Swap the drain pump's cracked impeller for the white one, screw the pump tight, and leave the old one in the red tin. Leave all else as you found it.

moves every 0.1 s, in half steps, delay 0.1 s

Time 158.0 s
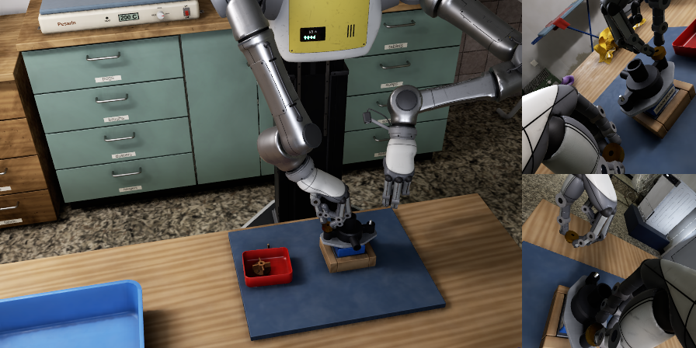C536 R531725522501600500599499489006t517540635i526562636m506562636r489543571e483599556 L571729544500600500516500599017t516467634i526434635m507434635r489453560e660667594

R500502500501390503500e570558489 Lt492472489
R501500503502432501500 Lt492472489
Lt492472490
Lt492472490
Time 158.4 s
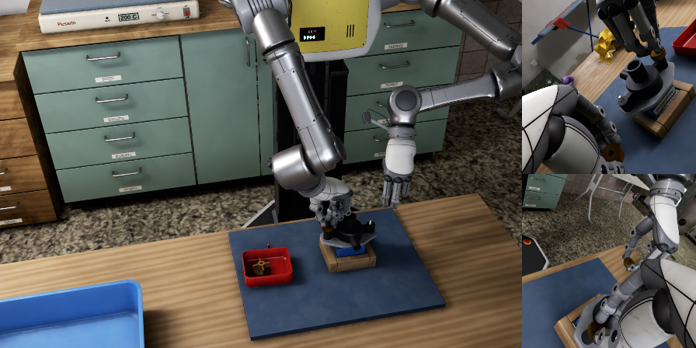C536 R530725521500600500582500558006t517540635i526562636m506562636r489543571e495608554 L571730544500600500516500599017t516467634i526434635m507434635r489453560e660667594

Lt492472489
Lt492472489
R502500501 Lt492473490m500509496
R502504501 Lt492473490
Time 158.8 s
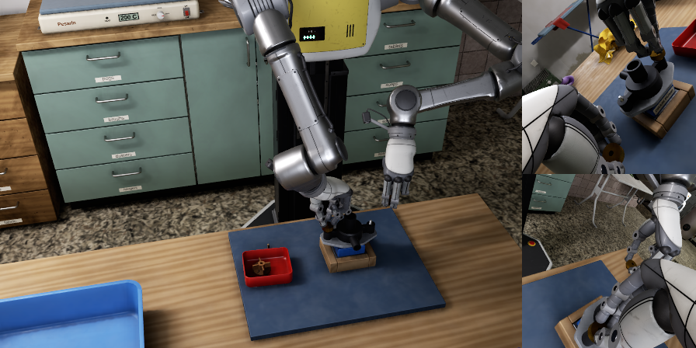C536 R530725522500600500581500559006t517540635i526562636m506562636r489543571e495608554 L570729544500600500516500599017t516467634i526434635m507434635r489453560e660667594

R501512503 Lt492472489
R499512502500530500500 Lt492472489
R499512502500578500500i500501500 Lt492472489
R497510501498612499500 Lt492472489
